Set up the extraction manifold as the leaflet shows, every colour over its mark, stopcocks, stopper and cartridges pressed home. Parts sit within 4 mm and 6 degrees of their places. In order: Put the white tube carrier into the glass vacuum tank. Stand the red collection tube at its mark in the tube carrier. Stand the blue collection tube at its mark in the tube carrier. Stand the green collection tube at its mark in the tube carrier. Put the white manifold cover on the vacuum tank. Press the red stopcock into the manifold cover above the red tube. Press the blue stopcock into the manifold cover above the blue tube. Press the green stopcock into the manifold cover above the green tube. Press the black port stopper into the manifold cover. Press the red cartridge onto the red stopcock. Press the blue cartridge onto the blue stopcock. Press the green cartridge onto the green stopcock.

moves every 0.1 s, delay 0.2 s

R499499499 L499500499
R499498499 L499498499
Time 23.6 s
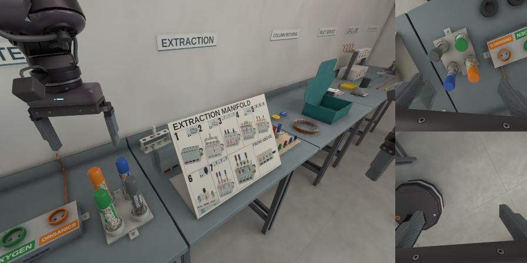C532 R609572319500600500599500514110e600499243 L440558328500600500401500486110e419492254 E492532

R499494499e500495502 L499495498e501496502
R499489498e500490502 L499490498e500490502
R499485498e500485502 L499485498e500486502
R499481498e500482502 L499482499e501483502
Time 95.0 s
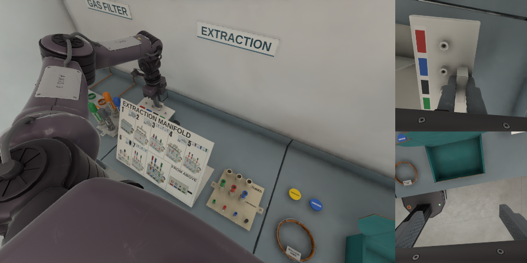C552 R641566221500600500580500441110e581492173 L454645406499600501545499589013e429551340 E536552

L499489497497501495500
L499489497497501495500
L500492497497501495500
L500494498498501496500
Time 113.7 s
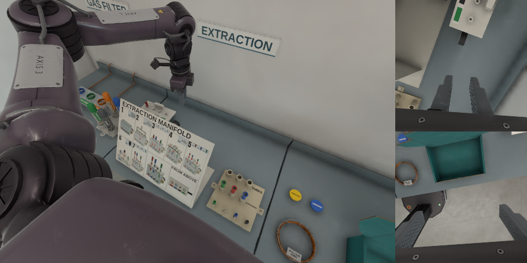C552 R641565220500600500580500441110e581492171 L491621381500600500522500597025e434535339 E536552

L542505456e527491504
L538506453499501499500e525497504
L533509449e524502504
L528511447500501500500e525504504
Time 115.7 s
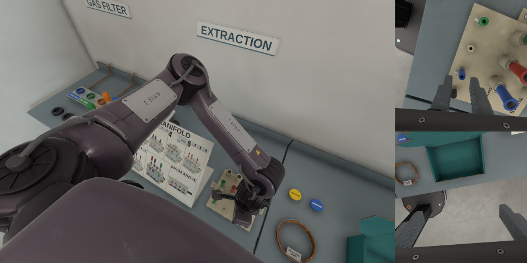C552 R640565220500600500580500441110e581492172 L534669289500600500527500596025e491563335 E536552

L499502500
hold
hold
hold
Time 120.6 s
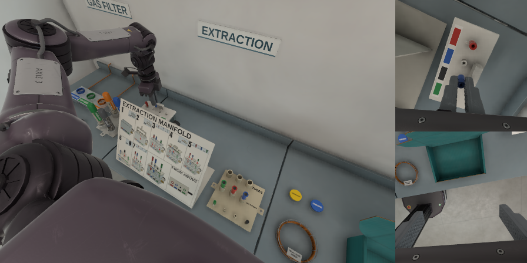C552 R641565220500600500580500441110e582492171 L449638401501600500521500598010e422544335 E536552

L498499500e503505502
hold
hold
L500499498
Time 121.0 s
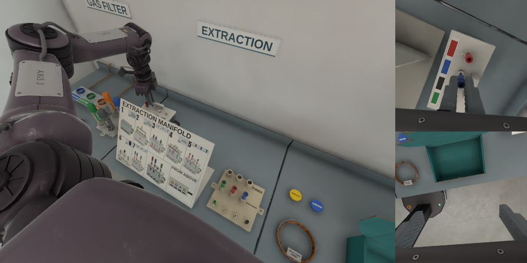C552 R641565220500600500580500441110e582492171 L447639402500600500521500598010e422545336 E536552

hold
hold
L500501499
L500503499501500501500
L500505499
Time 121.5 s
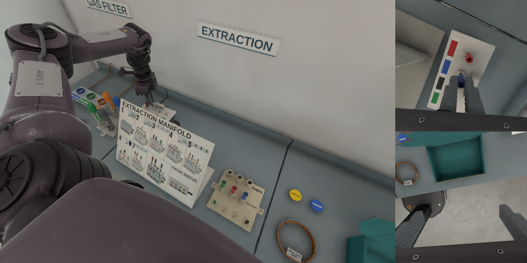C552 R641565220500600500580500441110e582492171 L447639402501600500521500598010e422545336 E536552

L500506499500500500500
L500507498
L499508498
L498510498
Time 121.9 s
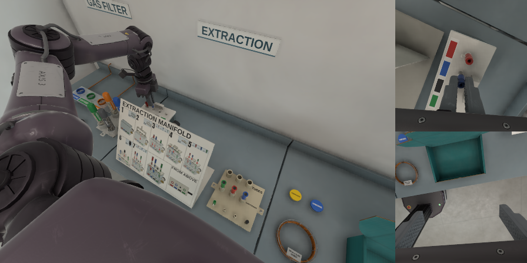C552 R641565220500600500580500441110e582492171 L447642402500600500521500598010e423546336 E536552

L498509499
L497512499
L496515499
hold
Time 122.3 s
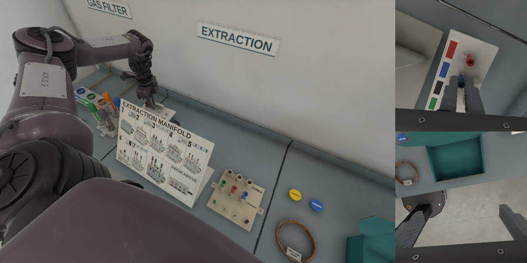C552 R641566220500600500580500441110e582492173 L447643403500600501521499598010e423547338 E536552

L496515499
hold
hold
L498507499
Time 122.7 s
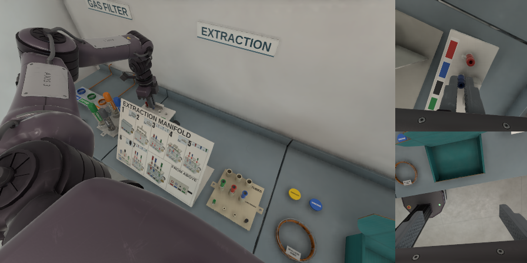C551 R641566221500600500580500441110e582492174 L447644403500600501521499598010e423548339 E536552

L499501500499500501510
L500500500
hold
hold
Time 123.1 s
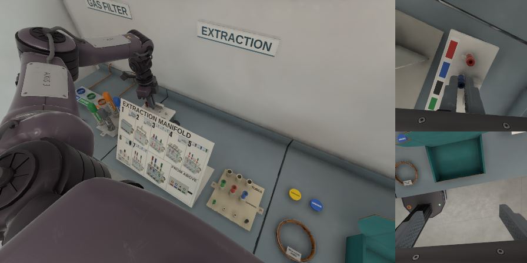C552 R641566221500600500580500441110e582492172 L447643402500600500521500598010e424547337 E536552

L499499497
L499497497
L499493498500500500505
L500482498
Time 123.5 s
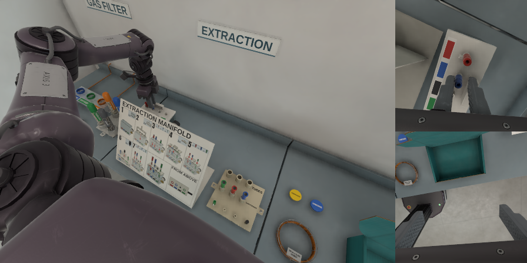C552 R641565220500600500580500441110e582492171 L447643402500600500521500598020e423547336 E536552

L503470497
L510461492
L520457485500501500500
L532463477500501500500
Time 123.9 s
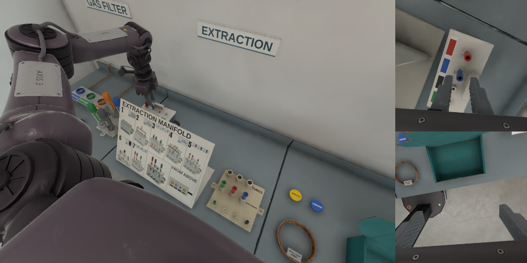C552 R641565220500600500580500441110e582492171 L448634401500600500521500598025e420544334 E536552

L542472471e502488499
L548481467e506487501
L551489465500501500500e511489504
L552495465e517489507
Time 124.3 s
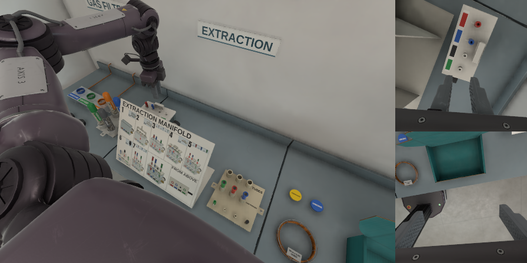C552 R641565220500600500580500441110e582492172 L464619391500600501522499598025e420538333 E536552

L551498465e522486508
L551502464499501499500e525489509
L550504464e529493510
L549505463
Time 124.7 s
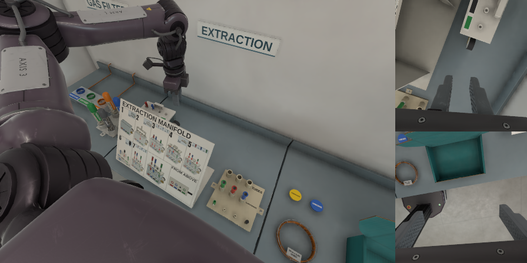C552 R641565220500600500580500441110e581492172 L486617375499600501523499597025e427533336 E536552

L548506462500501500500
L546508460e537493508
L543509457500501499500e539490505
L538511453e537493503
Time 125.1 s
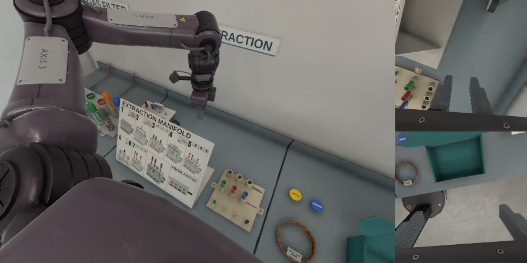C552 R641565220500600500580500441110e581492172 L508620359499600501524500597025e442531340 E536552

L531514450
L521517447499501500500
L509520445
L494523446500501499500
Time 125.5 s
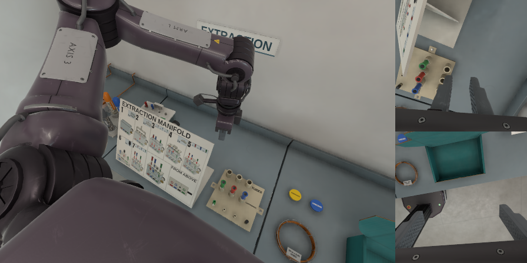C552 R640565220500600500580500441110e581492172 L524626337500600501525500597025e457530342 E536552

L483527449500501499500e508514503
L479534454e509522504
L480541460
L485548468499501500500
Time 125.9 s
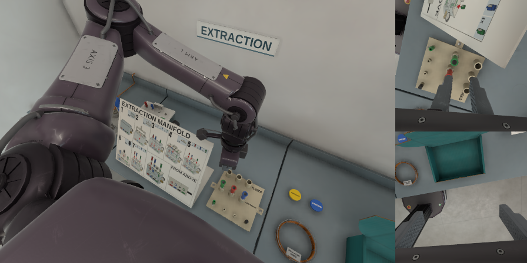C552 R640565220500600500580500441110e581492172 L521637314500600501526499596025e462538343 E536552

L489551477
L493547487
L496540494
L497531498e508518497
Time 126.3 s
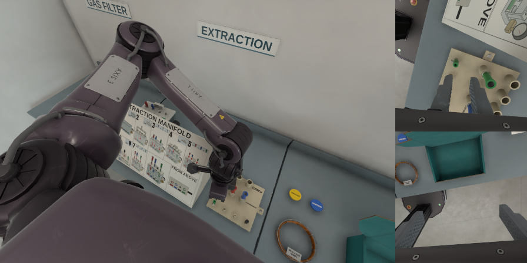C552 R641565220500600500580500441110e581492172 L515659301499600500527500596025e469553343 E536552

L497523499
L499513500
L499506500
L499502500
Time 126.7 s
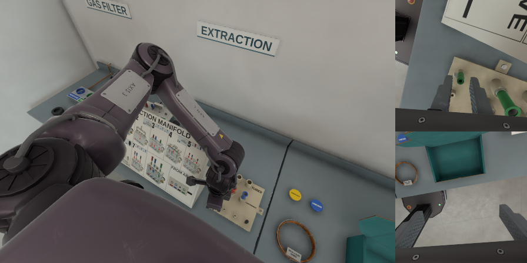C552 R641565220500600500580500441110e581492172 L515672300499600500527500596025e471560342 E536552

hold
hold
hold
L499499499500500499500
L499499499501501499475
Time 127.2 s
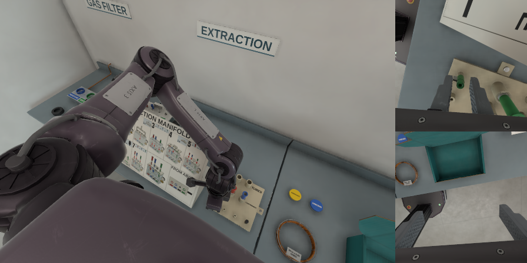C552 R641565220500600500580500441110e581492172 L515673300500600500527500596025e471560342 E536552

hold
L499500500
hold
hold
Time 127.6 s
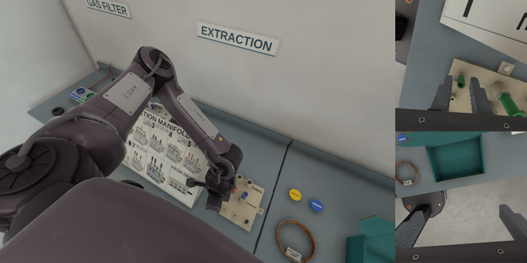C552 R641565220500600500580500441110e581492172 L515673300500600501528499596024e471560342 E536552

hold
hold
L499497500
L499492500
L499482500
